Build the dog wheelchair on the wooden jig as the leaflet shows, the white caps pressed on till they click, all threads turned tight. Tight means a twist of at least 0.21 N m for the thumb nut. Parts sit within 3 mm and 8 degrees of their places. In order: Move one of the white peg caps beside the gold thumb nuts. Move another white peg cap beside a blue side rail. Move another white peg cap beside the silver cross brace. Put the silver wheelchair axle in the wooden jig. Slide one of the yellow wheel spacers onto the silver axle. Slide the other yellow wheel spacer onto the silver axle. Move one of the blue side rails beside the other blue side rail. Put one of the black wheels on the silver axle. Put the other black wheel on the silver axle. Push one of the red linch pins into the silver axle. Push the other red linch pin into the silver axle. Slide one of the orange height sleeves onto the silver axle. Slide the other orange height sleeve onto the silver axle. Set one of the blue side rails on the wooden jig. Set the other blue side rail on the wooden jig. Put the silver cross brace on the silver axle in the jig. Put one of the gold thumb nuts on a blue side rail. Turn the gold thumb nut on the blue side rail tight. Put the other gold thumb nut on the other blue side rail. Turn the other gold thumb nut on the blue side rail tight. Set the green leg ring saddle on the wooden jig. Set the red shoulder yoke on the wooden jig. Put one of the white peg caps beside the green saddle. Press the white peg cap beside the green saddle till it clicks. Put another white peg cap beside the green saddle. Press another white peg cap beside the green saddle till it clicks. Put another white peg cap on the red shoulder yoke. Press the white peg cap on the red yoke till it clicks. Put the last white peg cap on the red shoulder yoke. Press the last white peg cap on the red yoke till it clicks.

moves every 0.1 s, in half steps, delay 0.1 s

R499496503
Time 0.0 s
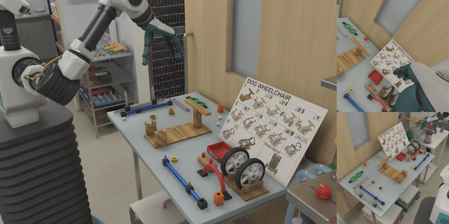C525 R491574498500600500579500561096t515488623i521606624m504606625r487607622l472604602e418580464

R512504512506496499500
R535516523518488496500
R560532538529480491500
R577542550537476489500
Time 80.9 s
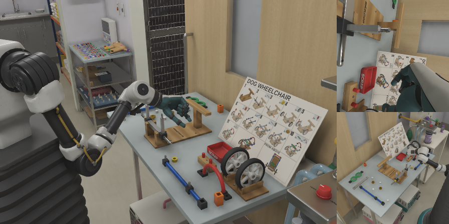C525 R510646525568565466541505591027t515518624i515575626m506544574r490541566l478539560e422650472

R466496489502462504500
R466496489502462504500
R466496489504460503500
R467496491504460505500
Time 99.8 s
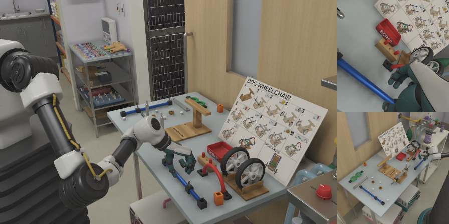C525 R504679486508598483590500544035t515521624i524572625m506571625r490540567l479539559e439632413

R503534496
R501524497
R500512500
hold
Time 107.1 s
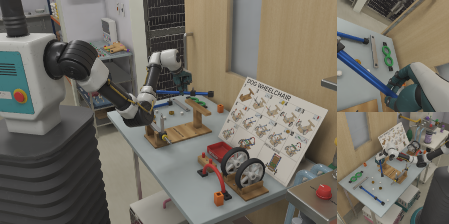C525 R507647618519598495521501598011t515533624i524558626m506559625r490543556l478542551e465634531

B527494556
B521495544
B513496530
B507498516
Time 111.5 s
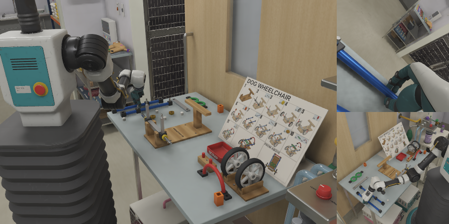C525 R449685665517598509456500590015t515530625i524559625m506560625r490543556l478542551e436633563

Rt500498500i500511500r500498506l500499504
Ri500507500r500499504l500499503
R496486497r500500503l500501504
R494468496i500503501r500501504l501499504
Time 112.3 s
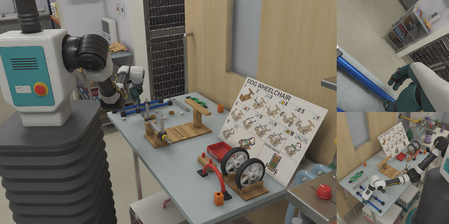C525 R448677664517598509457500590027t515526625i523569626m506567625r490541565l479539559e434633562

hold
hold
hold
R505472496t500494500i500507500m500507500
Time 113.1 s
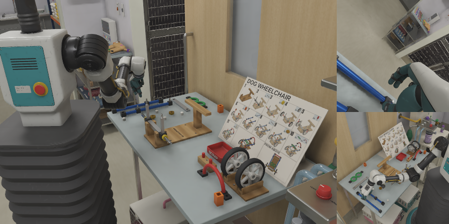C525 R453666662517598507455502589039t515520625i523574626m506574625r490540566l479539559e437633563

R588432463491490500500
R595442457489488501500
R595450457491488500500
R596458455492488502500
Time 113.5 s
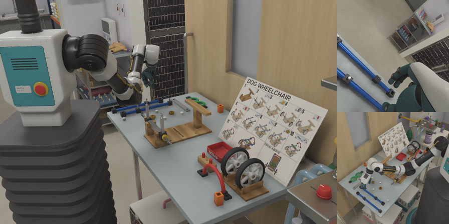C525 R471653654517598502448507585039t515520625i523574626m506574625r490540566l479539559e452630563

R596464450492488502500
R597470447495486503500
R598478445496486502500
R600486439497486504500
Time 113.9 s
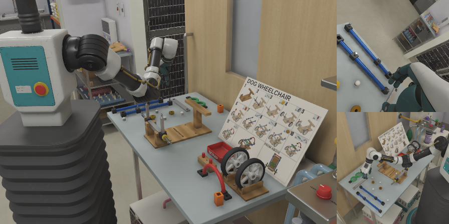C525 R491647645516599500440510580039t515520625i523574626m506574625r490540566l479539559e471624559

R599492438497486504500
R598498436499484503500
R594504436502484504500
R593508434504484503500
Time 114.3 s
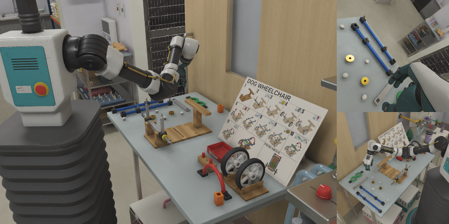C525 R514647631514599500431509572039t515520625i523574626m506574625r490540566l479539559e491616547

R591510430506482504500
R591508426510480502500
R587504426512480503500
R572494433512482501500
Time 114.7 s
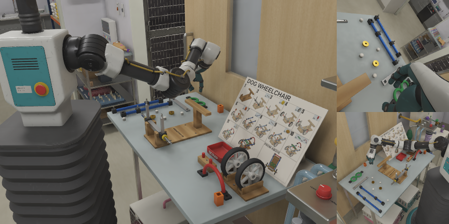C525 R530649619512599507423505564039t515520625i523574626m506574625r490540566l479539559e500610539

R553484444510486502500
R533478462507490501500
R516480477504494500500
R504486489
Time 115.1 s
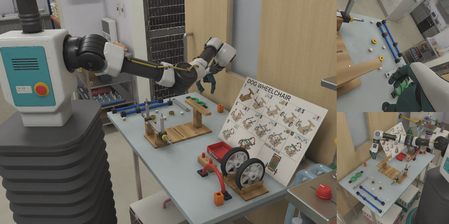C525 R541646610509599514417499556039t515520625i523574626m506574625r490540566l479539559e506603532

hold
hold
hold
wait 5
B498501497
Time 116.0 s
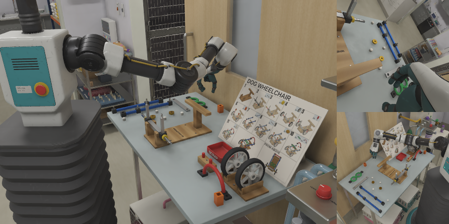C525 R541646609509598515417500556039t515520625i523574626m506574625r490540566l479539559e507602531

B494502487
B487504472
B480507457
R494492487 B474510446
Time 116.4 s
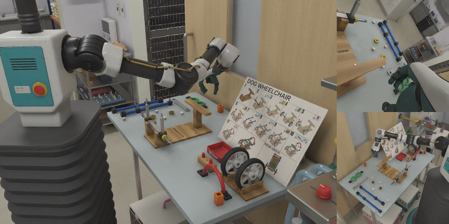C525 R544646602510599514419500559039t515520625i523574626m506574625r490540566l479539559e507602523

B469511437
B466512430
B465513426
B466513427
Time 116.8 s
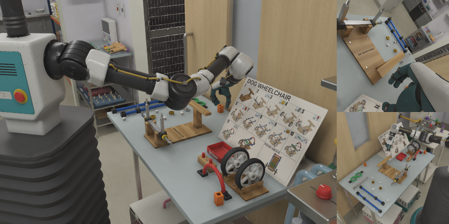C525 R553646552513598512434500575039t515520625i523574626m506574625r490540566l479539559e499602479

B468513431
B471512436
B475509447
B480507458
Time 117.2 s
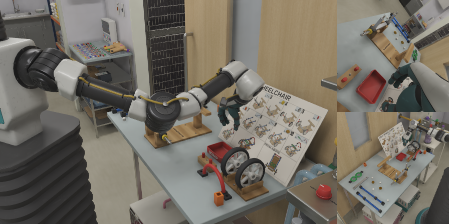C525 R551645505515598509450499587039t515520625i523574626m506574625r490540566l479539559e485602447

B487504472
B494502487
hold
hold
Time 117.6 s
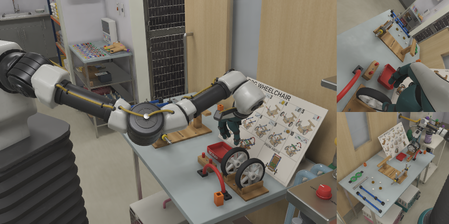C525 R548645488516598508456499590039t515520625i523574626m506574625r490540566l479539559e480602439

hold
hold
hold
hold
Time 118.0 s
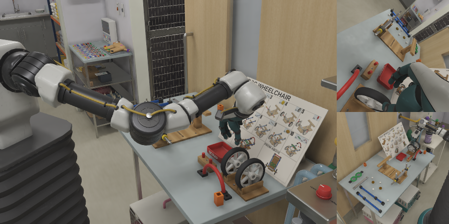C525 R549646490515599508456500590039t515520625i523574626m506574625r490540566l479539559e480602439

hold
hold
hold
hold
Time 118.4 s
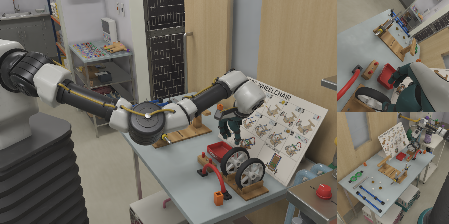C525 R549646490515598508456500590039t515520625i523574626m506574625r490540566l479539559e480602439

R498498501
hold
R496496502
hold
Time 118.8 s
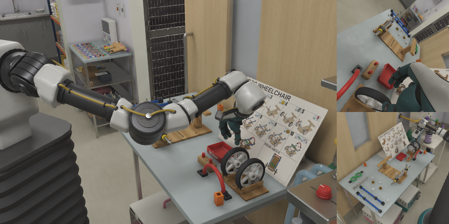C525 R549646490515598508456500590039t515520625i523574626m506574625r490540566l479539559e480602439

hold
hold
R498518501
R502538504
R504548505
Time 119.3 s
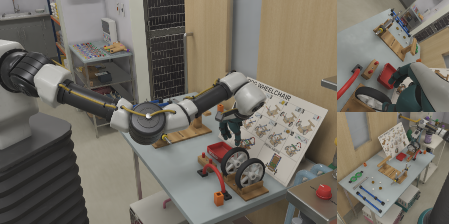C525 R549648490515598508456500590039t515520625i523574626m506574625r490540566l479539559e480602440

R504540505
R501532502
R498522501
R497510499
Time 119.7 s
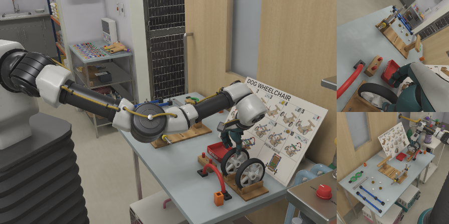C525 R551657491515599508456500590039t515520625i523574626m506574625r490540566l479539559e480605447

hold
R496496500
Rt500506500i500494500m500495500
hold
Ri500494500
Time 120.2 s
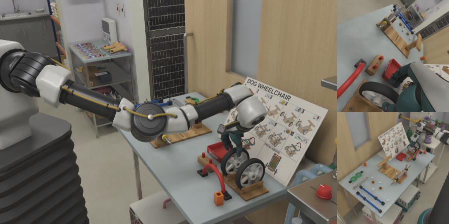C525 R551658491515598508456500590034t515523625i524571626m506572625r490540566l479539559e480605448

Rt500505500i500494500m500495500
Rt500504500i500494500m500495500
Rt500504500i500494500
Rt499504500i500493500m500495500
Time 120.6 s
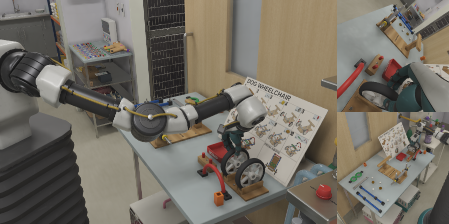C525 R551658491515598508456500590023t516528625i524565626m506567625r490540566l479539559e480605448

Rt499504500i500493500m500495500
Rt499500500i500499499m500495500
Rt500500499m500498500
Rt501510497i499493498m500498499
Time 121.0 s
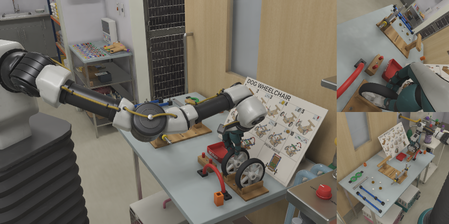C525 R551658491515598508456500590017t515529625i524561626m506562625r490540566l479539559e480605448

Rt502518495i499490498m500496498r500500497l500500498
R496494500t502522493i498487496m499493496l501500497
R496488500r500500497
R496480500m499492497r500500497l501501497
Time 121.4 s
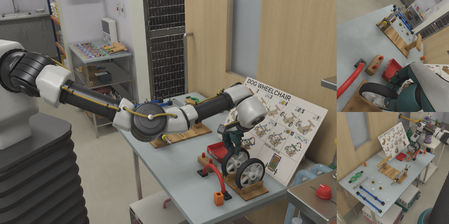C525 R551658491515599508456500590015t515531624i524560626m506561625r490540563l479539557e480605448

R495468498r500500497
R495458498l500500498
R495452498r500500497l500500498
R496452500
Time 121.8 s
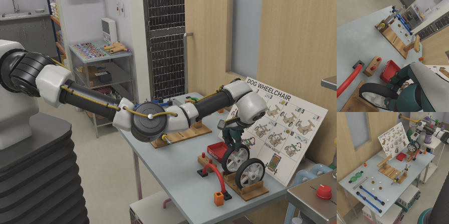C525 R551653491515599508456500590015t515531624i524560626m506561625r490540560l479540555e481604446

R494468501t503520494r500501497l500501498
hold
hold
Rr499501499l500501499
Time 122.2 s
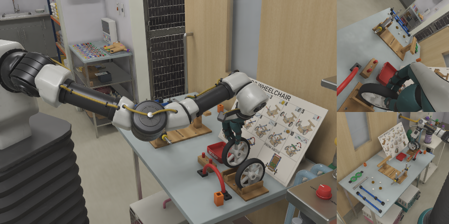C525 R551648491515598508456500590015t514531624i524560626m506561625r491541557l479540552e481602444

hold
R491488509497500499500
R478476524492500497500i498487496r500502499l500501499
R458468547489502496500
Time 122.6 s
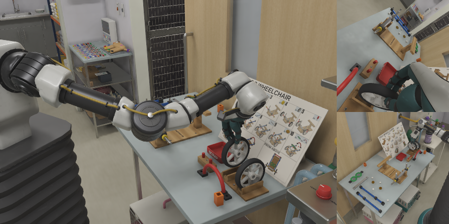C525 R551647492516599507456501590015t514531625i524560626m506561625r490542557l478541552e481603444

R435470564488502494500
R418476574491502495500
R407482575496502495500
R403490566
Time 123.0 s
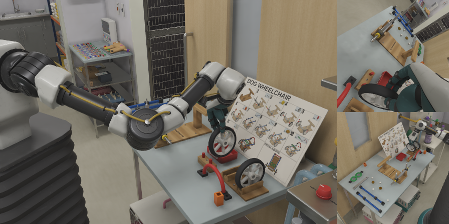C525 R538642505519598499457509590015t514530625i525559626m506561625r490543556l478542551e478607441

R399500559502502499500
R399510552504502500500
R398518546506502504500
R398530542509502505500
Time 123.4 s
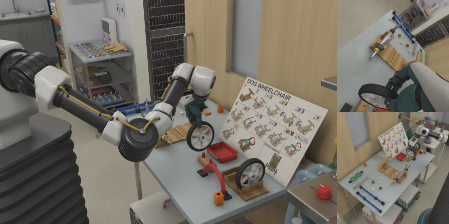C525 R515644517520598501459508591015t514530625i525559626m506561625r490543556l478542551e473614435

R402540536509500505500
R414548528509500505500
R433550518506500504500
R459544511504500503500
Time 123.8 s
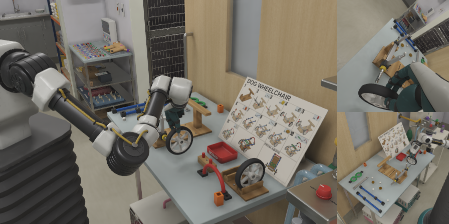C525 R500652523517598505459502591015t514530625i525559626m506561625r490543556l478542551e467621432

R478532506
R491520504501500502500
R496508502
Rt504520494i497487495
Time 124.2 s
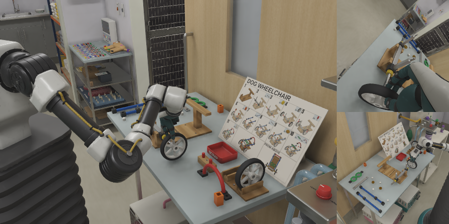C525 R495659524515599507459500591015t514530625i525559626m506561625r490543556l478542551e461627433

hold
hold
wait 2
R501496502
hold
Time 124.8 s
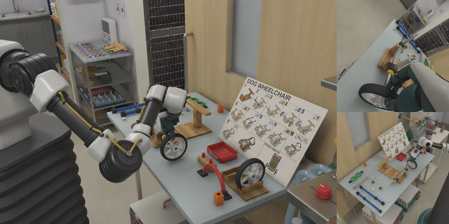C525 R496659524515599507459500591015t515530625i524559626m506561625r490543556l478542551e461627433

hold
hold
R496496502502502499500
R495496503504504498500
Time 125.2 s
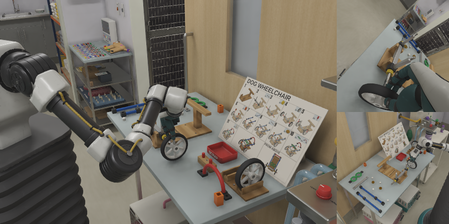C525 R496659524515599507459500591015t515530625i524559626m506561625r490543556l478542551e461627433

R493496508
R491496513
R491494518
R490496516
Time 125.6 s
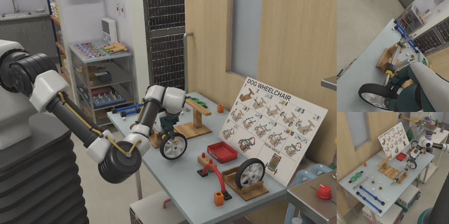C525 R495659525516598508461499592015t515530625i524559626m506561625r490543556l478542551e460628433

R492494515t504520494i497486495m500493497
R491496513
R488496517503500496500
R484496517504500494500
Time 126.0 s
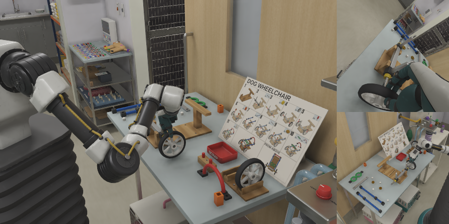C525 R494658528516598508461499592015t515530625i524559626m506561625r490543556l478542551e458631438

R488496512
R494496505501500497500
hold
hold
